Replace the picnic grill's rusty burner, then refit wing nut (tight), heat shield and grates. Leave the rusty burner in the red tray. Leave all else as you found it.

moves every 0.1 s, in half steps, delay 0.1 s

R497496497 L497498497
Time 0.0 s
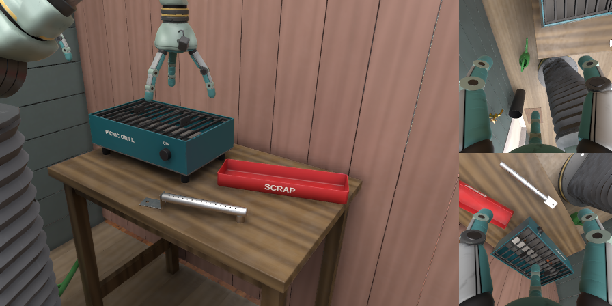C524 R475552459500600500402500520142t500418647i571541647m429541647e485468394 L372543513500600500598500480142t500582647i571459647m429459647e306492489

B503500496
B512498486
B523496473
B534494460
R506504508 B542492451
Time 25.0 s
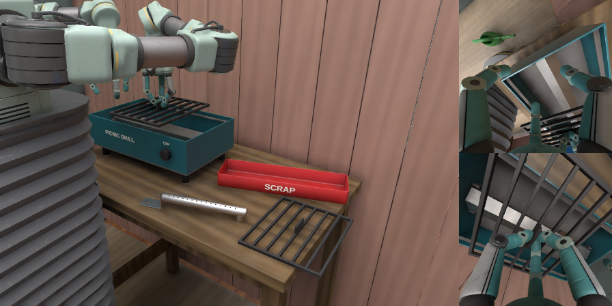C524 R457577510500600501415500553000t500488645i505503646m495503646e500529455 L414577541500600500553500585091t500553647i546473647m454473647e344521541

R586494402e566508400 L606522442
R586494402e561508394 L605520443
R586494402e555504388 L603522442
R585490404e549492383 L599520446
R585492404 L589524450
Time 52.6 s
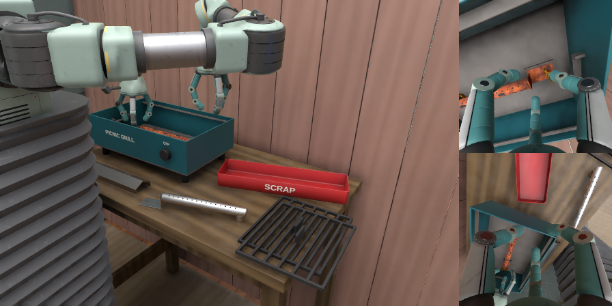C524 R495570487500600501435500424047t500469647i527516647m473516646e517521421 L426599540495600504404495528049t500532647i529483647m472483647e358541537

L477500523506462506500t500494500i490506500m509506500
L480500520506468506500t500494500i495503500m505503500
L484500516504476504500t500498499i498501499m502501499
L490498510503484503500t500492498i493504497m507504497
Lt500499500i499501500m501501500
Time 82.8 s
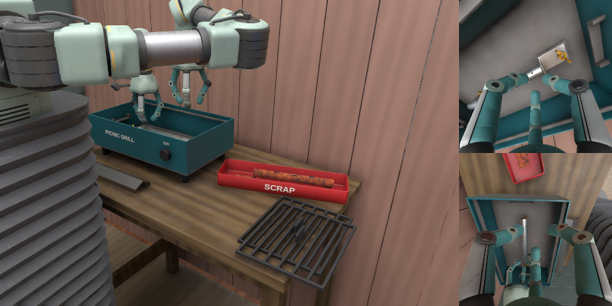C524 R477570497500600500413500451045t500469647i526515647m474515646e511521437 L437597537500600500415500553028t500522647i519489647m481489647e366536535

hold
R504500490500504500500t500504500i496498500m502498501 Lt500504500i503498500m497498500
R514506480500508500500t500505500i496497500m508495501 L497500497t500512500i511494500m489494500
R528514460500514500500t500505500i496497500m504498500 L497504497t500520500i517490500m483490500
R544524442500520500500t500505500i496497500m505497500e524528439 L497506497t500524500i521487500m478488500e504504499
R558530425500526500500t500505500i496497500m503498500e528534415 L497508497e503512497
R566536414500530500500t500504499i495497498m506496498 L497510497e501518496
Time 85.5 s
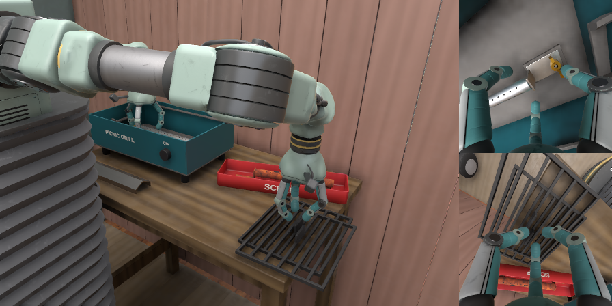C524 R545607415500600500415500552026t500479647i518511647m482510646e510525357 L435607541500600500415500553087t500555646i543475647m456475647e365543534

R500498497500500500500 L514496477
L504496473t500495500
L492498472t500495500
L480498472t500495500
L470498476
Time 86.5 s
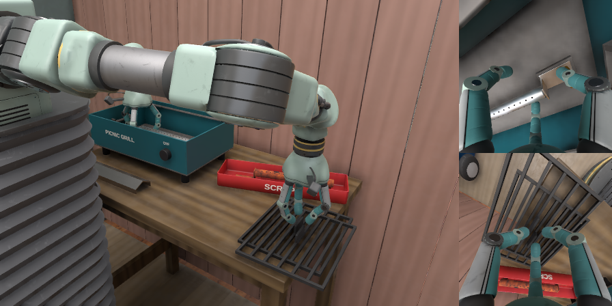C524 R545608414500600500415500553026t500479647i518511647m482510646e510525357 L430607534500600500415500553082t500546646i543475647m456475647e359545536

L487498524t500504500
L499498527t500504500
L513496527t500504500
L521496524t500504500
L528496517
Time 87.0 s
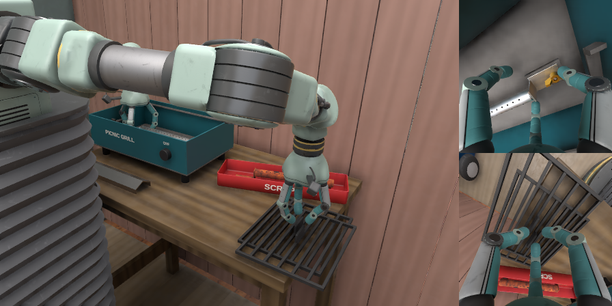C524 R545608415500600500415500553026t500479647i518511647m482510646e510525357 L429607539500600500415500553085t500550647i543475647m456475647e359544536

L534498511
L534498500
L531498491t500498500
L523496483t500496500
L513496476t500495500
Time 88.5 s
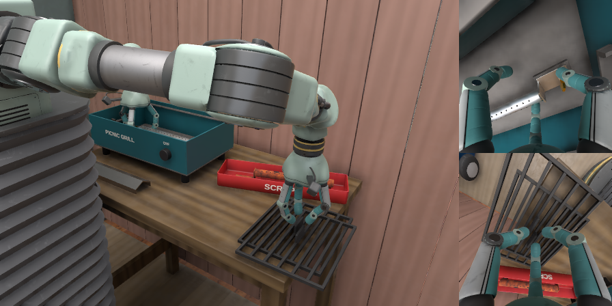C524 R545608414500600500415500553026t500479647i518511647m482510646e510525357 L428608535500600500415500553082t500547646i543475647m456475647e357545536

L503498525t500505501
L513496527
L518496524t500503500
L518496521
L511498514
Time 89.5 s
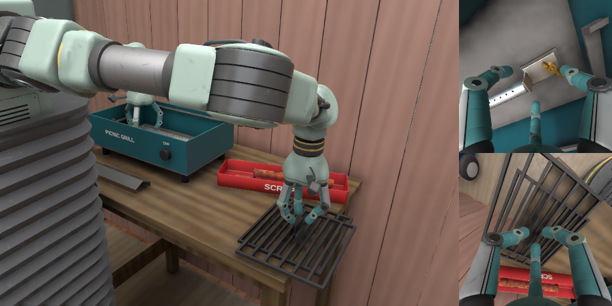C524 R545608415500600500415500553026t500479647i518511647m482510646e510525357 L431608542500600500415500553086t500553647i543475647m456475647e361544536

L514498497t500497500
L528498492t500497500
L533498484t500496500
L528496477
L516496473
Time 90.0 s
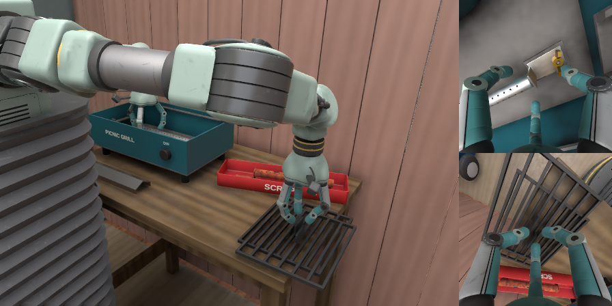C524 R545608415500600500415500553026t500479647i518511647m482510646e510525357 L436608541500600500415500553086t500552647i543475647m456475647e366543534

L500498469t500496499
L484498470
L472498475
L465498482
L462498487
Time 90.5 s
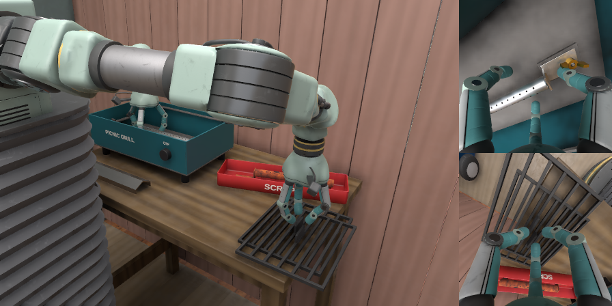C524 R545608415500600500415500553026t500479647i518511647m482510646e510525357 L435608535500600500415500553083t500547646i543475647m456475647e364544535

L460498497t500502501
L463498506t500503501
L472498517t500504501
L483498523t500505501
L496498527t500505500
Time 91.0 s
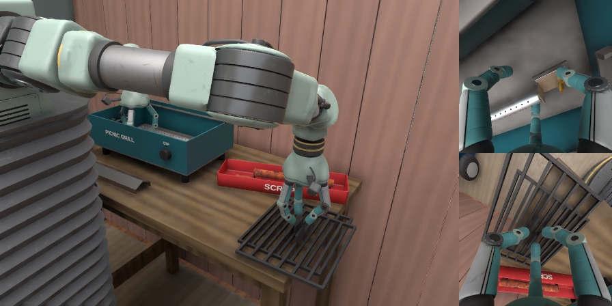C524 R545608414500600500415500553026t500479647i518511647m482510646e510525357 L428608535500600500415500553083t500548647i543475647m456475647e357544537

L507498527
L518498524t500503500
L528498520
L533496513t500502500
L535496504
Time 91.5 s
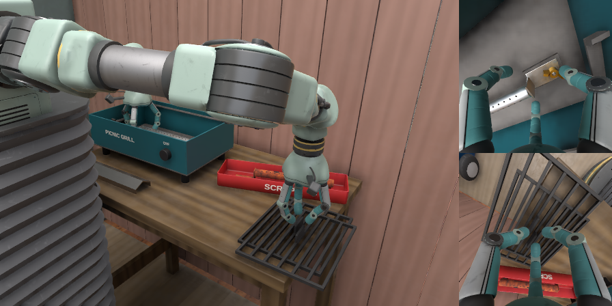C524 R545608415500600500415500553026t500479647i518511647m482510646e510525357 L431608541500600500415500553086t500553647i543475647m456475647e362544535

L531496494t500498500
L527498484t500497500
L511498477t500496500
L500498475t500495500
L490498476t500495500
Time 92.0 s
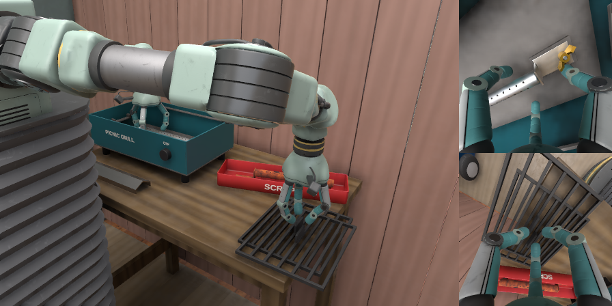C524 R545608415500600500415500553026t500479647i518511647m482510646e510525357 L437608538500600500415500553087t500553647i543475647m456475647e367544534

L490498479t500495500
L489498477t500495499
L487498479
hold
L490498490
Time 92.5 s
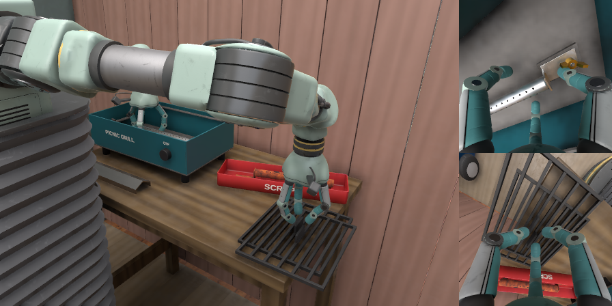C524 R545608415500600500415500553026t500479647i518511647m482510646e510524357 L436608535500600501416500554083t500548646i543475647m456475647e365544534

hold
Lt500501501
Lt500502501
Lt500503501
L490500493t500504501
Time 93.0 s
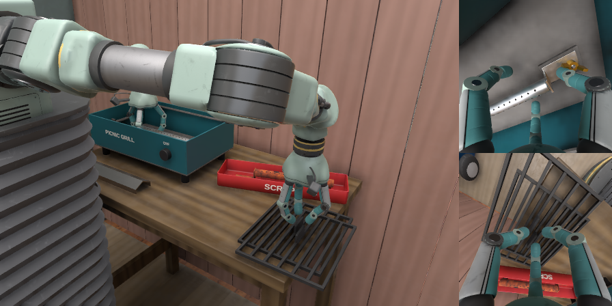C524 R545608415500600500415500553026t500479647i518511647m482510646e510524357 L436608535500600501416500554082t500547646i543475647m456475647e365544534

L487500493t500504500
L486500494t500504500
R496496499 Lt500505500
L489500494t500506500
Lt500507500
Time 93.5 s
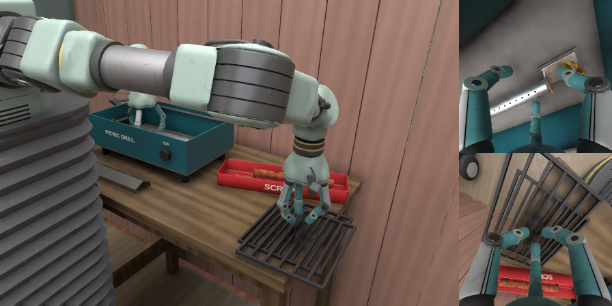C524 R545608415500600500415500553026t500479647i518511647m482510646e510524357 L435608534500600501416500555083t500547646i543475647m456475647e364544535

hold
Lt500507500
L492500497t500511500i503498500m497498500
L496498501t500512500
L501494507t500513500
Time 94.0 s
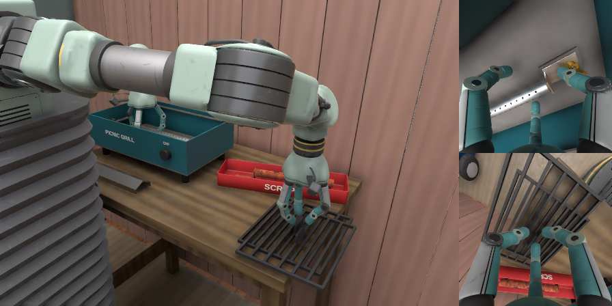C524 R545608414500600500415500553026t500479647i518511647m482510646e510524357 L436608534500600501416500555087t500549646i545474647m454474647e364544534

L501482507
L497466506t500512500
L493436499500502500500
L487414490500510500500
L480402477500522500500t500495500
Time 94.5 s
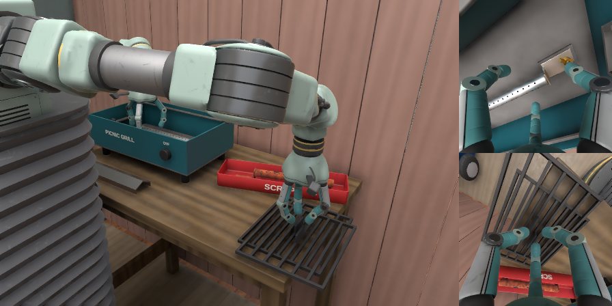C524 R545608415500600500415500552026t500479647i518511647m482510646e510524357 L435598534500600500417500556097t500562647i546473647m453474647e364538536

L472410466500534500500t500492500
L469426460500540500500
L467444459499542501500t500496500
L467460459499542501500
L466470458499544501500
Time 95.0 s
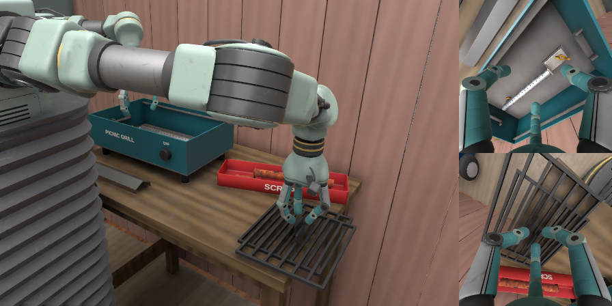C524 R545608414500600500415500553026t500479647i518511647m482510646e510525357 L429583526500600500437500577091t500554647i546473647m453473647e360527538

L466478458500544500500
L466484458500544500500
L466490458500542500500
L467492459500542500500
L467496459500544500500e487502504
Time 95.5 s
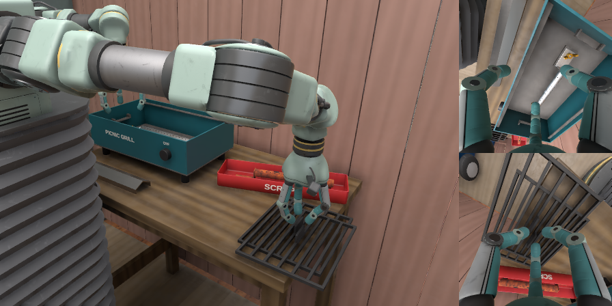C524 R545608414500600500415500553026t500479647i518511647m482510646e510525357 L422580517500600501466499594091t500554647i546473647m453473647e356523539

L469498458500544500500
L467498456499544501500
L466498458499542501500
L466498458500544500500
L466498458499544499500
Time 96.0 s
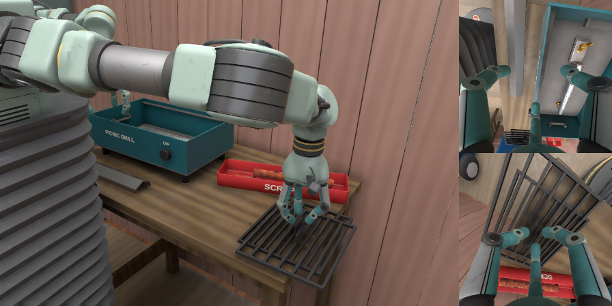C524 R545608414500600500415500553026t500479647i518511647m482510646e510525357 L415580507500600500500500600091t500554647i546473647m453473647e353523540

L467498456500544500500
L466498458499542501500
L466500458500542500500
L467504459500542500500
L469518460500540500500
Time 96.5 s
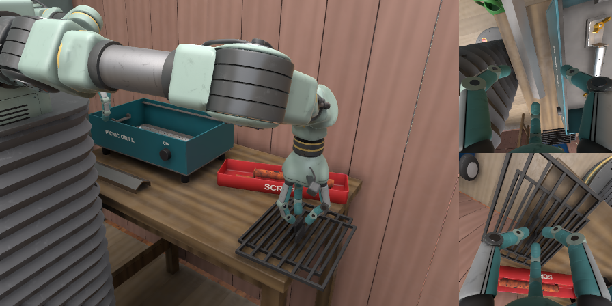C524 R545608414500600500415500553026t500479647i518511647m482510646e510525357 L409580498500600500533499594091t500554647i546473647m453473647e352522540

L473538465500536500500
L477572472499530501500
L484600479500522500500
L490614487500512500500
L493610493500506500500
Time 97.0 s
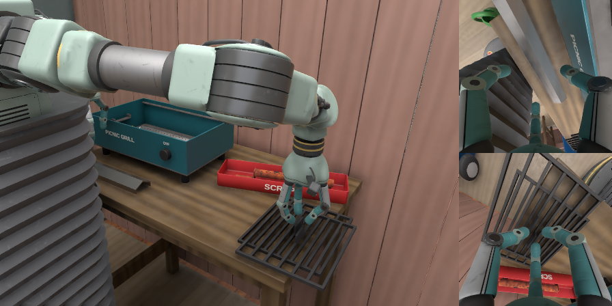C524 R545608414500600500415500553026t500479647i518511647m482510646e510525357 L404597492500600500553500585091t500554647i546473647m453473647e353532539

L494584497
L496554499
L497526500
L499510499
L499502499
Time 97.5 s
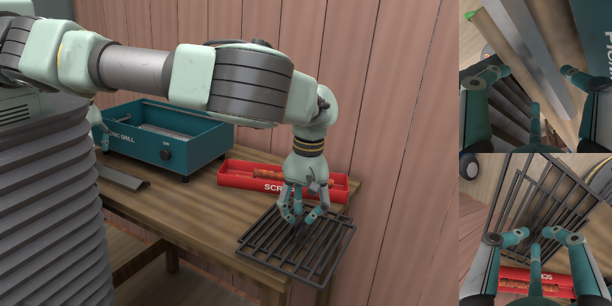C524 R545608414500600500415500553026t500479647i518511647m482510646e510525357 L404610492500600500554500584091t500554647i546473647m453473647e353541538

hold
hold
L497508500
L499518501
L500532500
L500538500
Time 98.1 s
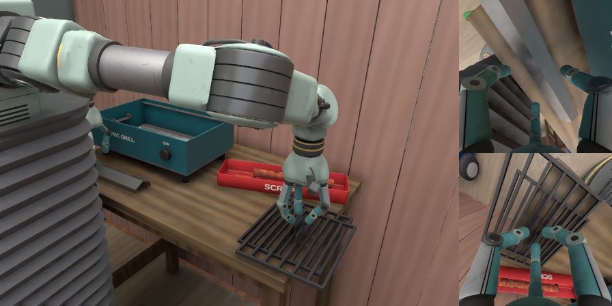C524 R545608414500600500415500553026t500479647i518511647m482510646e510525357 L404612492500600500553500584091t500554647i546473647m453473647e353543538

L499542499
L500540500
L497534500
L497526500
hold
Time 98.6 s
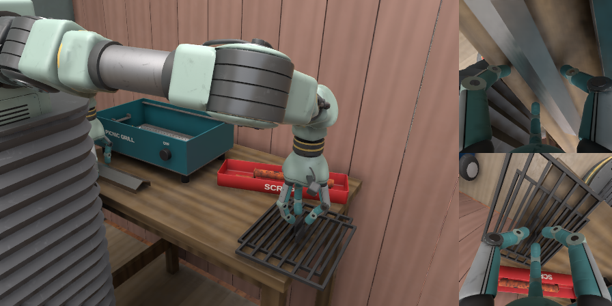C524 R545608414500600500415500553026t500479647i518511647m482510646e510525357 L405622492499600500554500584091t500554647i546473647m453473647e353549537

L499504499
hold
hold
Lt500493500i493504500m507504500
Lt500489500i490506500m510506500
Lt500489500i490506500m510506500
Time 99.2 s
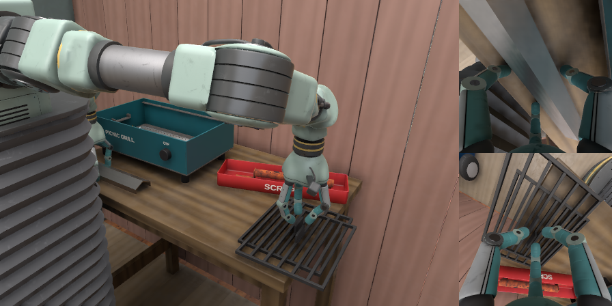C524 R545608414500600500415500553026t500479647i518511647m482510646e510525357 L405623492500600500554500584085t500550647i543475647m456475647e353550536

Lt500502500i490506500m510506500
Li501500500m510506500
Lt500485497i486510496m515509496
Lt500468492i472517488m526516489
Lt500458486i460524478m534522481
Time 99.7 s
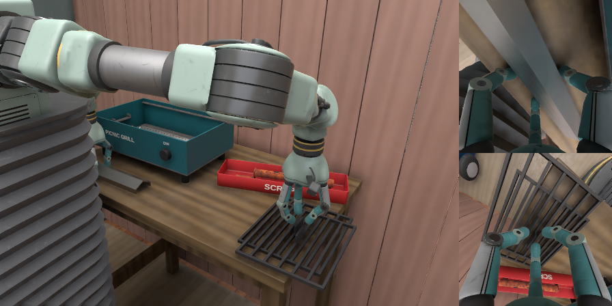C524 R545608414500600500415500553026t500479647i518511647m482510646e510525357 L405623492500600500554500584066t500548647i533479646m469479646e352550536

L497490500t500460486i469524482m528524484
L497478500t500455483i479527485m521527485
L499454499t500458485i490528490m512527489
L499424499i491529490m511527489
L499394499i492529490m510528490
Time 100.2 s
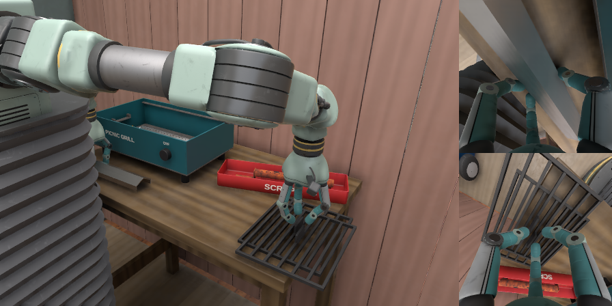C524 R545608415500600500415500553026t500479647i518511647m482510646e510525357 L405618492500600500554500584048t500547646i513480641m484480642e353545537

L497376500i493530490m508528490
L499368501i493530489m507529490
L503366503i494531489m506529490
L513374510i496531490m504529491
L533390521
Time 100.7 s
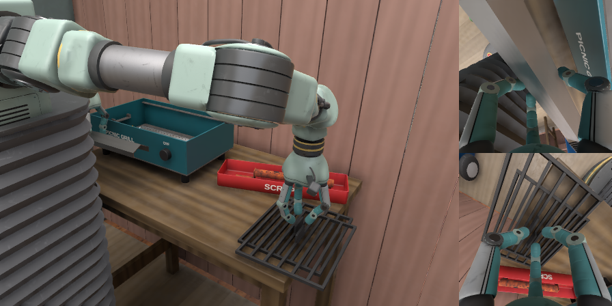C524 R545608414500600500415500553026t500479647i518511647m482510646e510525357 L405591492500600500553500585048t500548647i514481642m484481642e354526540

L557420540t500457484i498532490m502530491
L582456557
L598482569
L605494573i499531491m502530491
L605496573
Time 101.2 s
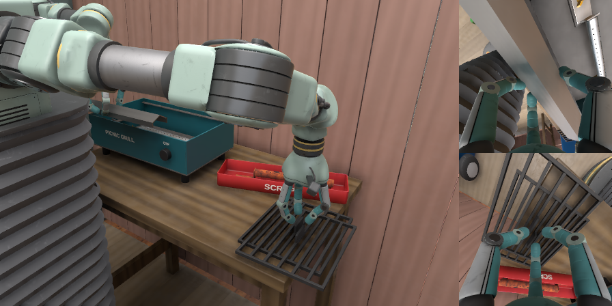C524 R545608414500600500415500553026t500479647i518511647m482510646e510525357 L421579503499600500554501584048t500549646i514482642m484483642e362517537

L605496573
L599498571
L593502565
L574510551
L547516533
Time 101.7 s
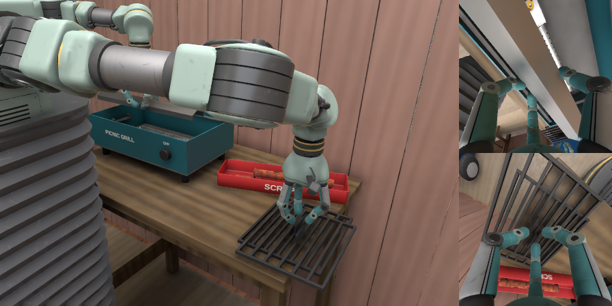C524 R545608414500600500415500553026t500479647i518511647m482510646e510524357 L444579519499600499553501584048t500550646i514483642m483483643e377516531

L520514517
L504508507
L500500503
L499498499
L499498499501498499500
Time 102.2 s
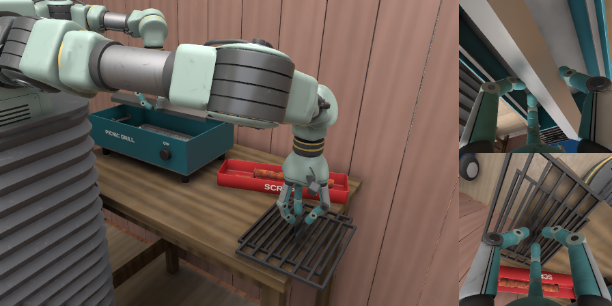C524 R545608415500600500415500553026t500479647i518511647m482510646e510524357 L449582523499600500554500584048t500550646i514483642m483483643e379518530

hold
hold
Lt500455484i500530492m501529492
hold
hold
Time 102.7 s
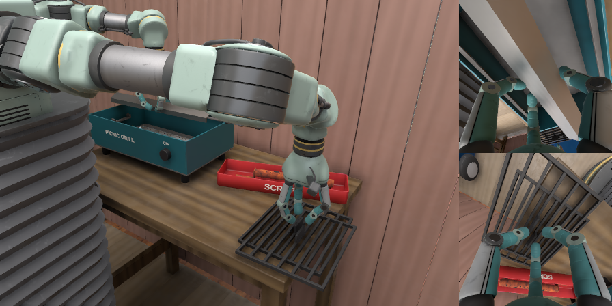C524 R545608414500600500415500553026t500479647i518511647m482510646e510524357 L449582523500600500553500585048t500549646i514483642m483483643e379518530

L497498494504504499500
L497506492507504499500
L497518492506504500500
L497530494503502500500
L497538497
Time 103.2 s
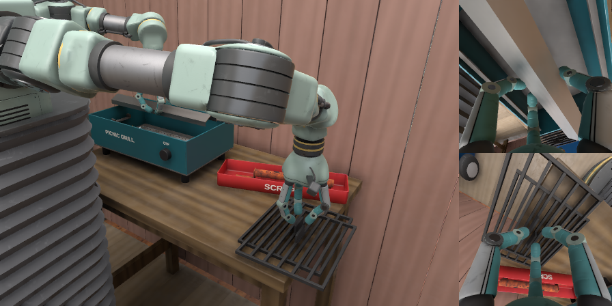C524 R545608414500600500415500553026t500479647i518511647m482510646e510524357 L449586522500600503555498584048t500549646i514483643m483483643e380520530

L497542500
L497542500
L497540497
L497534497
L497528497
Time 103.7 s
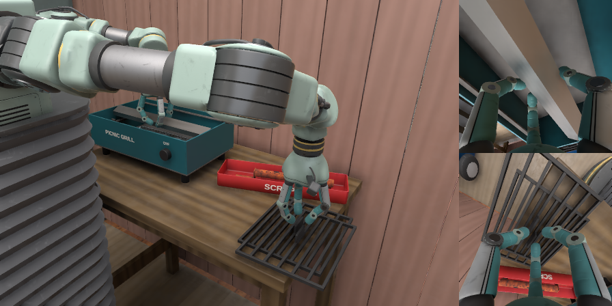C524 R545608415500600500415500553026t500479647i518511647m482510646e510524357 L449596522500600503555498584048t500549646i514483643m483483643e380527529

L497520500
L497514500
L497506500
hold
hold
